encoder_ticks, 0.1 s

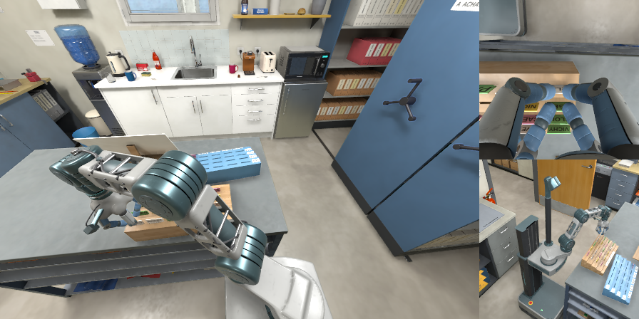R joints -56 -10 22 85 0 72 19, 321 520 155, 0 0 -100, 68 74 0, 21, tips 0 -20 157, 20 0 157, 0 20 158, -20 0 157. Torso joints 588. Base. Camera 21 156 703, 71 -6 -70, -9 -100 0
1413,1930,2300,3020,2045,2869,2265,21,0,-20,157,20,0,157,0,20,158,-20,0,157,588,0,0,2048

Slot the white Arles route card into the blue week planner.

1416,1928,2309,3038,2045,2842,2265,21,0,-20,157,20,0,157,0,21,158,-20,0,157,588,0,0,2048
